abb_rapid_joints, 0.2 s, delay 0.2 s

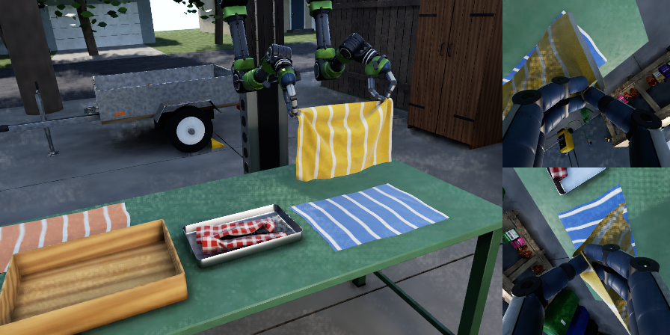R joints -1 12 108 -17 -55 -154, 676 -240 346, 46 0 -89, -83 35 -43, 0, tips 0 -5 142, 12 6 145, -12 7 145. L joints -16 17 102 -42 -70 -118, 679 137 348, 47 0 -88, 66 67 35, 0, tips 0 6 142, 12 -7 145, -12 -7 145. Torso joints 797. Base. Camera 1778 -847 673, -86 34 -39, 39 92 -5
T_ROB_R: MoveAbsJ [-0.7,11.6,107.8,-16.7,-54.7,-154.0], vmax, fine, tool0;
T_ROB_R: g_MoveTo 0.0;
T_ROB_R: Set_thumb [0.0,-4.9,141.9];
T_ROB_R: Set_index [11.5,6.0,144.5];
T_ROB_R: Set_middle [-11.5,7.3,144.8];
T_ROB_L: MoveAbsJ [-16.4,16.8,102.0,-41.9,-70.4,-118.4], vmax, fine, tool0;
T_ROB_L: g_MoveTo 0.0;
T_ROB_L: Set_thumb [0.0,5.9,142.0];
T_ROB_L: Set_index [11.5,-6.9,144.6];
T_ROB_L: Set_middle [-11.5,-6.6,144.6];
Set_torso [797.1];
Set_base [0.0,0.0,0.0];

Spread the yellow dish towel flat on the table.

T_ROB_R: MoveAbsJ [-0.7,11.8,107.4,-17.1,-54.0,-153.7], vmax, fine, tool0;
T_ROB_R: g_MoveTo 0.5;
T_ROB_R: Set_thumb [0.0,1.2,138.9];
T_ROB_R: Set_index [11.5,1.2,143.0];
T_ROB_R: Set_middle [-11.5,1.1,142.3];
T_ROB_L: MoveAbsJ [-16.2,16.8,101.6,-42.1,-69.5,-118.1], vmax, fine, tool0;
T_ROB_L: Set_thumb [0.0,-0.5,139.0];
T_ROB_L: Set_index [11.5,-0.9,142.1];
T_ROB_L: Set_middle [-11.5,-1.0,142.4];
